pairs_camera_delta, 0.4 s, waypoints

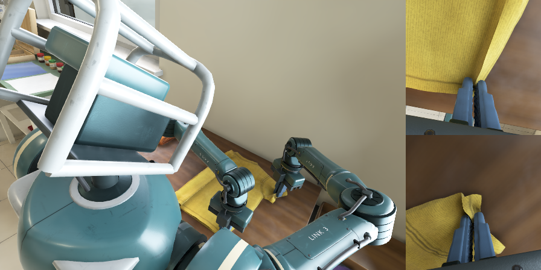R 275 210 824, -13 82 56, 37 56 -74, 5. L 63 285 669, -11 82 57, 80 41 -43, 5. Base. Camera 614, 12 -82 -56

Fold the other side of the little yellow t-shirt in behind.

R: position x=-1 y=-14 z=-7 rotation rx=+0.2 ry=-0.8 rz=-6.7 grip=+1 | L: position x=+0 y=-5 z=-1 rotation rx=-2.0 ry=+1.3 rz=-1.6 grip=+1 | base forward=+0 left=+0 turn_left=+0.0
